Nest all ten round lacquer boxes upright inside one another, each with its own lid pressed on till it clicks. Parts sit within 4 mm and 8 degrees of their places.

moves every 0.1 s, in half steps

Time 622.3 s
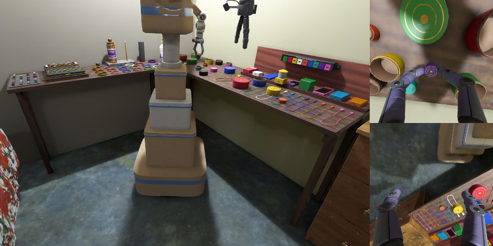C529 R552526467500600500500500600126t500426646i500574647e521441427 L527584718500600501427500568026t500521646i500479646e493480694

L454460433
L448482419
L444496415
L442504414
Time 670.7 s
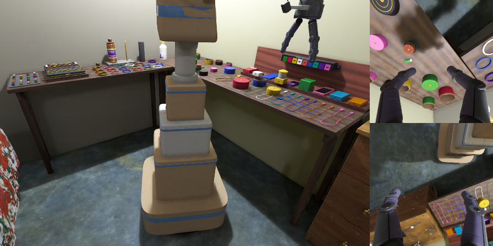C529 R586526419500600500484500599126t500426646i500574647e559441370 L501563654501598519400500507066t500542646i500459646e458473622

B508561570
B508565575
B508565576
B508565576
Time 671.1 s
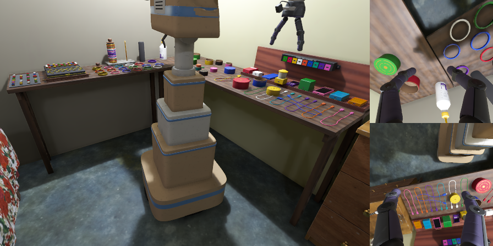C529 R597526470500600500462500592126t500426646i500574647e581441415 L461563680497598518401500484066t500542646i500459646e427473638

B507561572
B507556565
B507552560
B506544551
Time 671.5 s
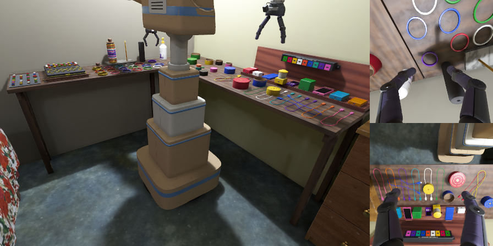C529 R597526514500600500445500583126t500426646i500574647e593441459 L423563693494598517406500465066t500542646i500459646e396473646

B505534540
B504524528
B502513515
hold
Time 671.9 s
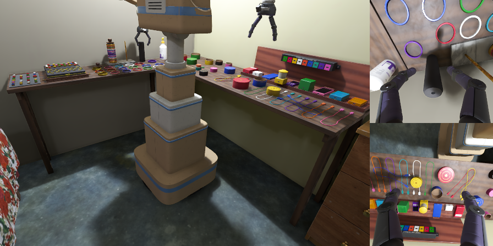C529 R595526531500600500439500579126t500426646i500574647e595441478 L409563696492598517409500458066t500542646i500459646e382473647

hold
hold
hold
hold
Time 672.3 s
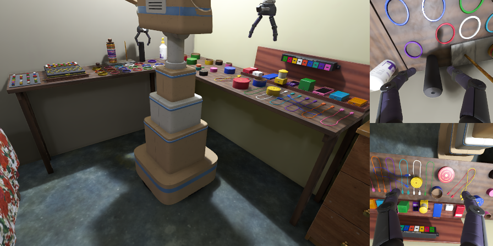C529 R595526530500600500439500579126t500426646i500574647e595441479 L409563696492598517409500458066t500542646i500459646e383473648

hold
hold
hold
L496498507
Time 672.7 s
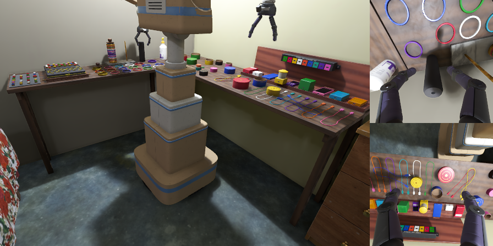C529 R595526530500600500439500579126t500426646i500574647e595441479 L409563697492598517409500458066t500542646i500459646e383473648

L490498517
L484500530
L478500540
L478498540
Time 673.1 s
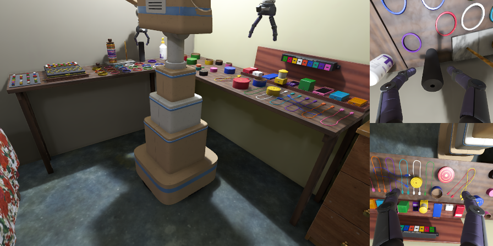C529 R595526530500600500439500579126t500426646i500574647e595441479 L405564704492598517409500458066t500542646i500459646e385473651

L482498534502498501500
L488498523
L492496514
L497496505
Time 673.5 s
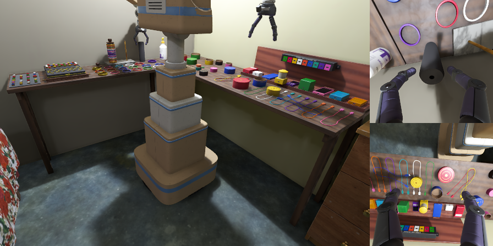C529 R595526530500600500439500579126t500426646i500574647e595441479 L403564709492598517409500458066t500542646i500459646e387472654

hold
hold
L499496497t500494500i500506500
Lt500488500i500512500
Lt500488500i500512500
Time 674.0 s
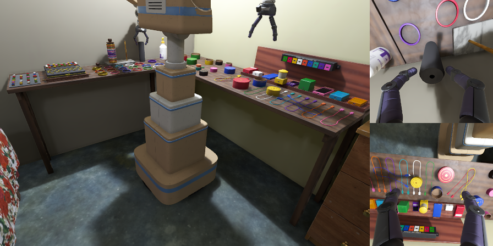C529 R595526530500600500439500579126t500426646i500574647e595441479 L403564710492598517409500458056t500536646i500464646e387472654

Lt500488500i500512500
Lt500499500i500504500
Lt500496499i500506499
Lt500492497i500513496
Lt500488496i500517495
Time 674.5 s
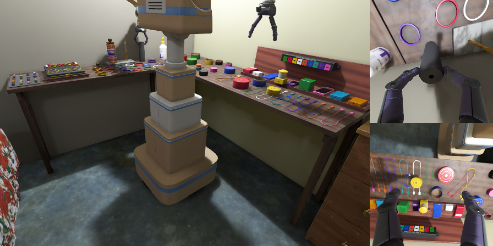C529 R595526530500600500439500579126t500426646i500574647e595441479 L403564709492598517409500458045t500531646i500470647e387472654

Lt500489497
Lt500487497i500517496
hold
Lt500488497
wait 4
L499496497
hold
hold
L499494497
L499492497
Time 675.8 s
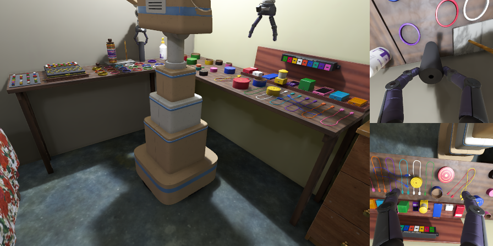C529 R595526530500600500439500579126t500426646i500574647e595441479 L403564709492598517409500458044t500530646i500470646e387472654

L499488497
L499486497
L499488497
L499492497
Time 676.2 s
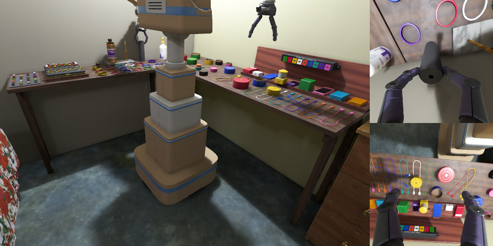C529 R595526530500600500439500579126t500426646i500574647e595441479 L403562709492598517409500458044t500530646i500470646e387472654

L499492497
L499494497
hold
hold
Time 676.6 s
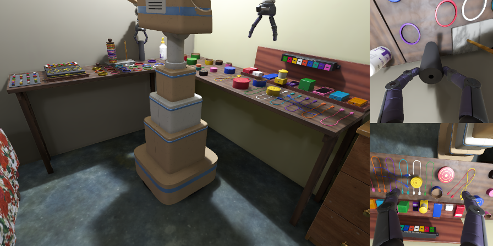C529 R595526530500600500439500579126t500426646i500574647e595441479 L402562709492598517409500458044t500530646i500470646e387472654

L500486496t500486497i500521494
L502476492t500480494i500529490
L508470479i500530490
L515468464t500480494i500530489
